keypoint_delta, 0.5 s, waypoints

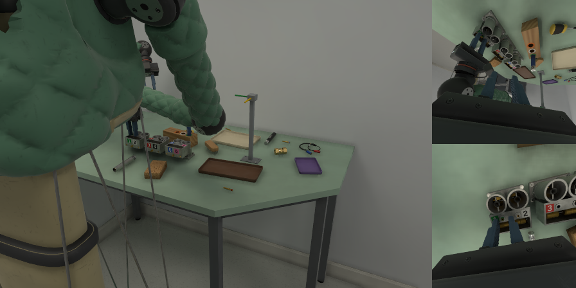R -388 576 1459, 3 100 6, 89 0 -46, 20. L -316 398 1576, 21 75 -62, 95 0 31, 30. Base. Camera 658, -1 40 92, 100 1 0

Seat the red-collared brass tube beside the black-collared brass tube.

R518467491493501499501501485 L500500500 B500500500
